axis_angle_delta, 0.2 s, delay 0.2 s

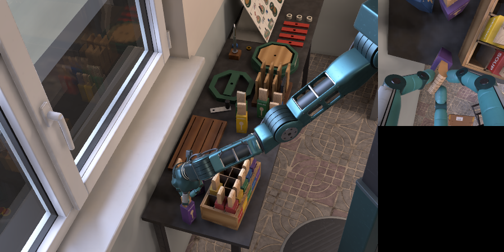R 213 575 151, 9 4 -100, -87 -48 -10, 19, tips 0 -19 153, 15 9 151, -15 9 150. Base. Camera -703 859 1527, 64 -23 -73, -42 -90 -9

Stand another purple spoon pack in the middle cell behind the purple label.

position: 0.0 0.1 2.9; rotation: 0.07 0.00 1.00 0.2; gripper: 0.4; thumb: 0.0 1.4 -0.7; index: -1.1 -0.9 -0.7; middle: 0.8 -0.7 -0.4
base: 0.0 0.0 0.0
